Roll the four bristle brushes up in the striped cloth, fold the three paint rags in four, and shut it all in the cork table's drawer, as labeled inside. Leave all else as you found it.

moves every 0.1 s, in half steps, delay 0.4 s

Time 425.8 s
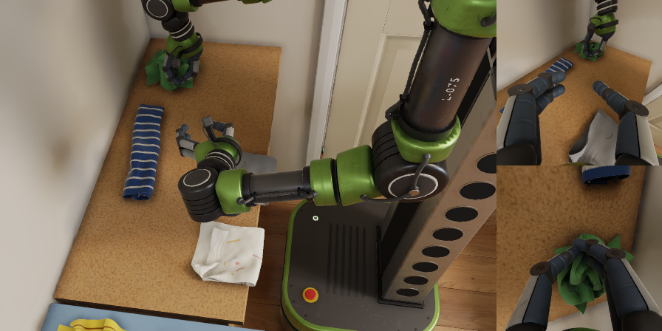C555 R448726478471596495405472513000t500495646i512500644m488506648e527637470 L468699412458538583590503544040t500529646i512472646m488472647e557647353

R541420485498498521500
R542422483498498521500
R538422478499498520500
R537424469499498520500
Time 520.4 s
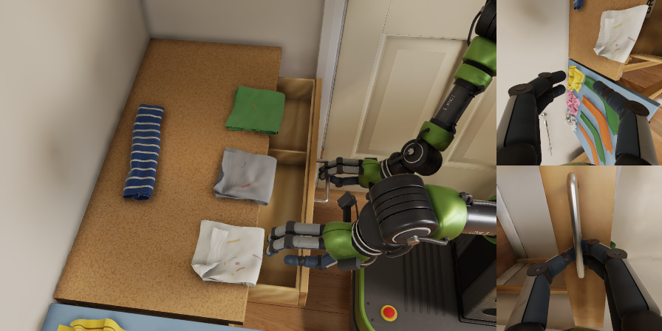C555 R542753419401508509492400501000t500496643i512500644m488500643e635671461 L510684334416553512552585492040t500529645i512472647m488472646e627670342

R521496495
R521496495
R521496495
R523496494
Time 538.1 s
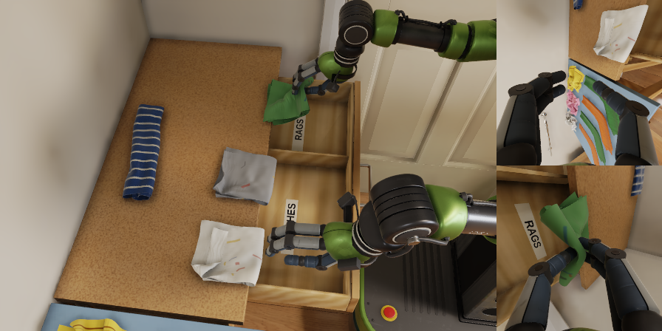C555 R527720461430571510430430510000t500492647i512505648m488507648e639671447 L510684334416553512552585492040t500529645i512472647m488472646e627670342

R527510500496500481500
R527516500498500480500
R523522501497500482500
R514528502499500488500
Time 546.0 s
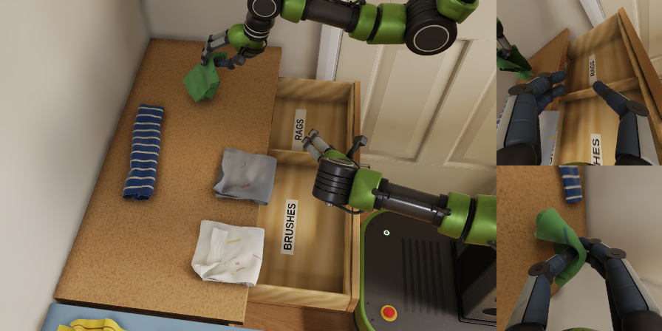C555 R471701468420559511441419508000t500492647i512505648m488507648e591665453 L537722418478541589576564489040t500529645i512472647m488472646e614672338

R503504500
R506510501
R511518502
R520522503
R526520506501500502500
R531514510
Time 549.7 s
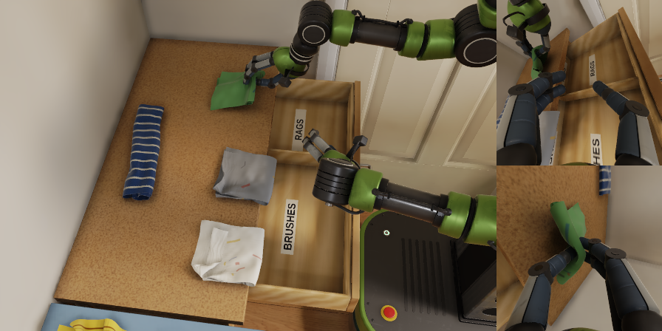C555 R497719468418556511445417507000t500492647i512505648m488507648e618672450 L537722418478541589576564489040t500529645i512472647m488472646e614672338

R531520492
R531518492501500502500
R531518492500500503500
R531516492
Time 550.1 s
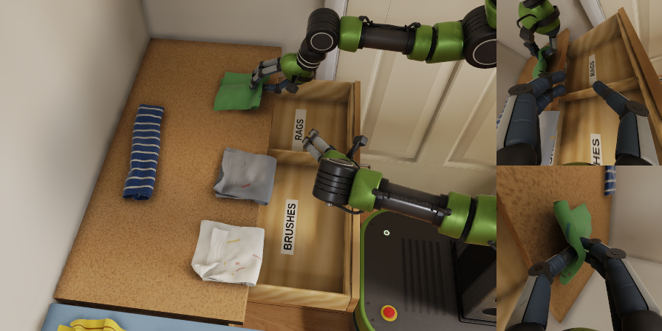C555 R501723467417555511446416508000t500492647i512505648m488507648e624672449 L537722418478541589576564489040t500529645i512472647m488472646e614672338

R534514493
R534512493501500502500
R534510493
R530508494
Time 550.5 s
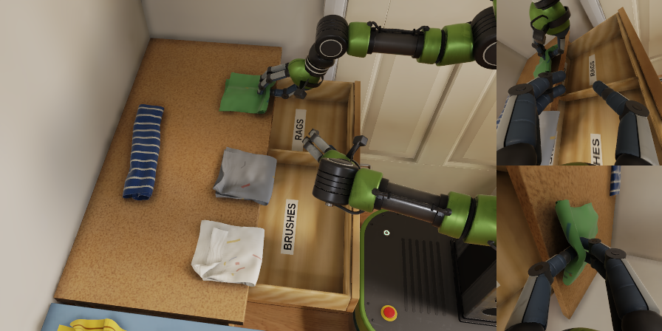C555 R506725466416554511447416507000t500492647i512505648m488507648e628672448 L537722418478541589576564489040t500529645i512472647m488472646e614672338

R524504495
R517502496
hold
hold
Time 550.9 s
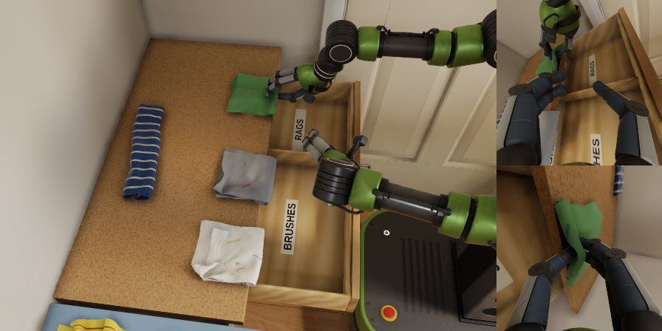C555 R511728465416553511447415507000t500492647i512505648m488507648e633672447 L537722418478541589576564489040t500529645i512472647m488472646e614672338

hold
hold
Rt500521488i500483490m500485492
R503500500t500504495i500500496m500500497
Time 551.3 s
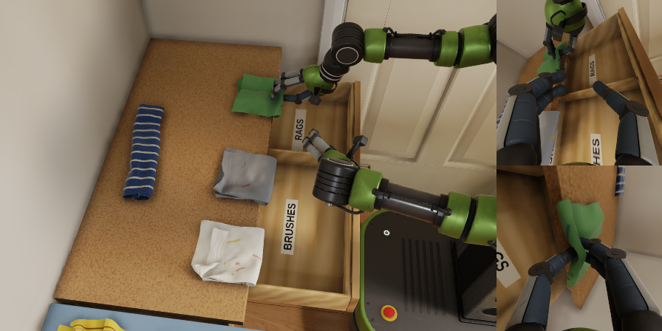C555 R514729464416553511448415507000t500492647i512505648m488507648e636671447 L537722418478541589576564489040t500529645i512472647m488472646e614672338

Rt500484499i500519499m500518499
Rt500476500i500521499m500522500
Rt500474501i500525500m500524501
Rt500486500i500515500m500513500
Rt500496500i500507500
R502498499
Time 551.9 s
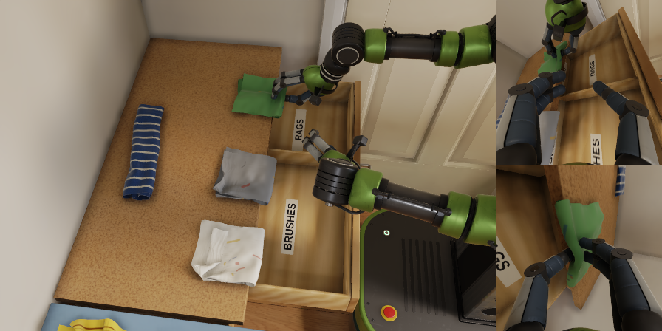C555 R514729464416553511447415507011t500486645i512513647m488514646e636671447 L537722418478541589576564489040t500529645i512472647m488472646e614672338

R502500499t500501500
R502502499
R504504499
R504506499
R504506499
R502506499
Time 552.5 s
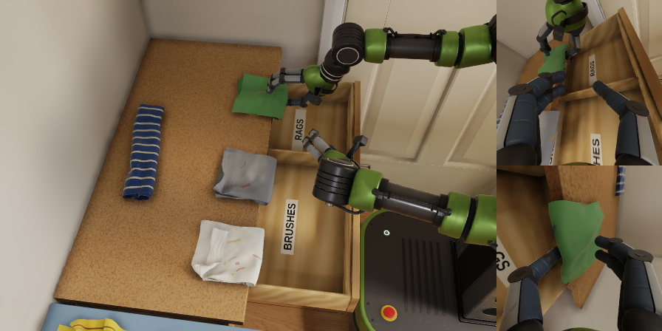C555 R514729464416553511447415507047t500468646i512531647m488531647e636671447 L537722418478541589576564489040t500529645i512472647m488472646e614672338

R502506499
R504504499
R506504498
R509506499
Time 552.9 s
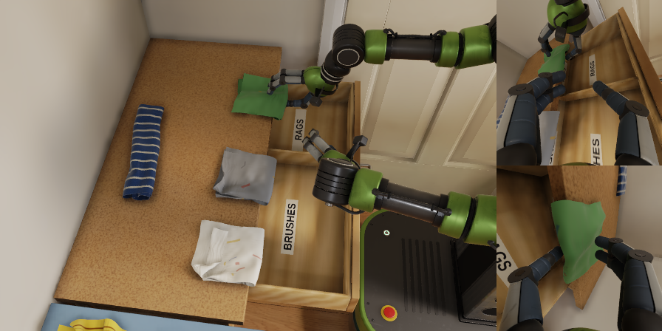C555 R514730464416553511447415507046t500468646i512531647m488531647e636671447 L537722418478541589576564489040t500529645i512472647m488472646e614672338

R510506497
R513506498
R518504497
R522500497
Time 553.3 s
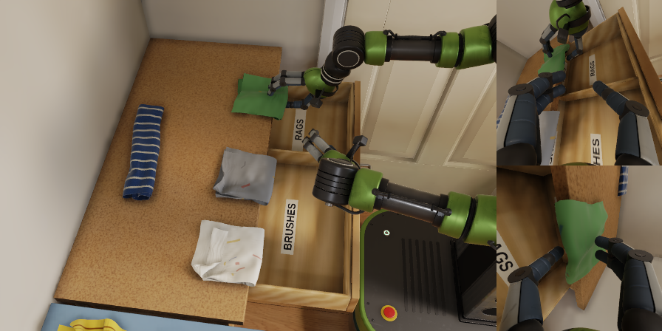C555 R515731464416553511447415507046t500468646i512531647m488531647e636671447 L537722418478541589576564489040t500529645i512472647m488472646e614672338

R520498498
hold
hold
hold
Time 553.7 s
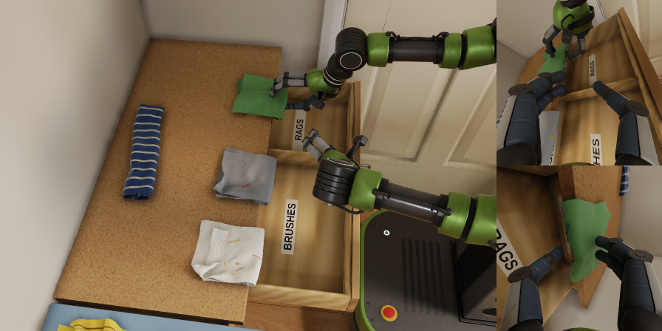C555 R516732464416553511447415507046t500468646i512531647m488531647e638671447 L537722418478541589576564489040t500529645i512472647m488472646e614672338

hold
R504498502497498500500 L499502508497498502500t500503500i500497500m500497500
R507498507496496498500 L495508521493494505500
R512500514493490497500 L491514539491490509500i500497500
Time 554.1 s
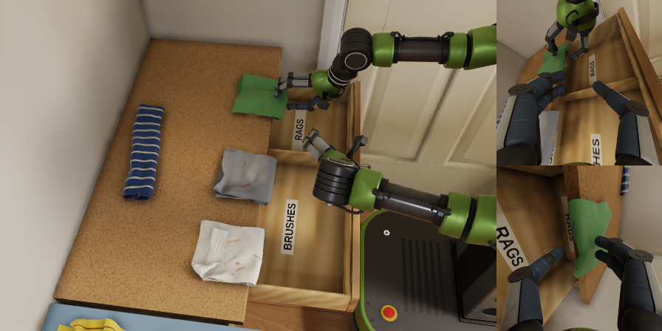C555 R519732464416553511447415507046t500468646i512531647m488531647e640671446 L537722418478541589576564489040t500529645i512472647m488472646e614672338

R514500520490486497500 L485518552488486511500
R515500521488484496500 L482520562486484515500
R515498521488484496500 L482522564484484516500
R516498523488484496500 L481522567486484515500
R516500523488484496500 L478520569486484515500
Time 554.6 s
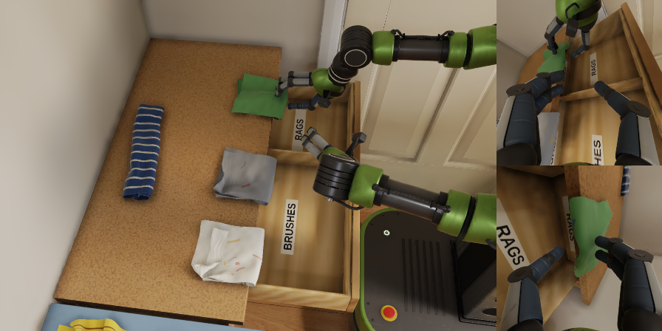C555 R520732464416554509447416508046t500468646i512531647m488531647e640671446 L536723421475543587575565489045t500532645i512470647m488470646e613672338

R516500523488484496500 L474520570488486514500
R518500522487482495500 L472518571489486515500
R516498523487482495500 L469518571490488514500
R515498521488484496500 L470516568490488514500
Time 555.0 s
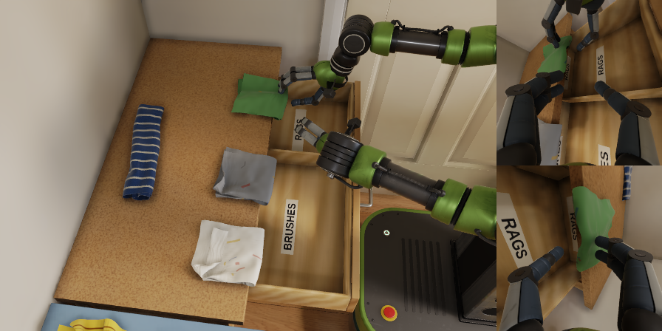C555 R522732468417556497444418508046t500468646i512531647m488531647e639671444 L532727431464547581570570490046t500532645i512469647m488469646e610672340

R513498518490486497500 L473514558494490512500
R512498514493490497500 L479510547494492509500
R509498509496492498500 L488506528
hold
